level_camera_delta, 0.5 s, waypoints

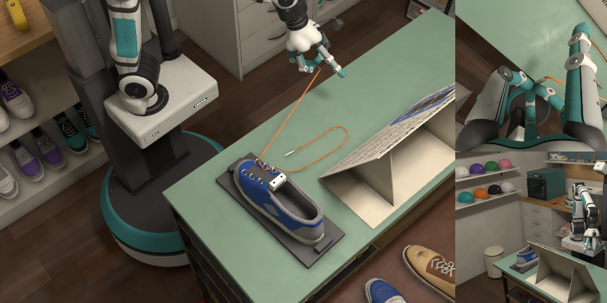R 162 1006 1000, 33 94 -11, -86 25 -45, 2, tips 0 -8 133, 97 -31 142, 7 8 133, -6 6 132, -97 -31 142. Base. Camera 1114, -7 81 58, 100 8 0

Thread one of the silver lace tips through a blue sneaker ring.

R559508571502494493498t500503497i504499497m496496496r502499498l495499496 B500500500
